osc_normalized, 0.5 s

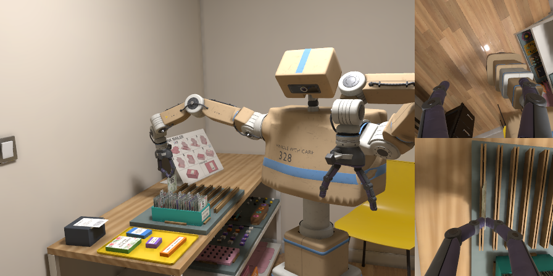R 167 -750 142, -18 -2 -98, -46 88 7, 0, tips 0 -4 145, 0 7 146. L 287 290 295, 0 0 -100, 0 -100 0, 126, tips 0 75 146, 0 -74 147. Base. Camera 1202 824 659, -63 -76 -18, -77 64 -5

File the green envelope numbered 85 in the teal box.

[0.163, 0.243, 0.453, 0.018, -0.034, 0.002, 1.00, 0.000, 0.009, -0.004, 0.000, -0.013, -0.010, 0.000, 0.003, -0.001, 0.000, 0.000, 0.000, -1.00, 0.000, 0.000, 0.000, 0.000, 0.000, 0.000, 0.000, 0.000, 0.000]
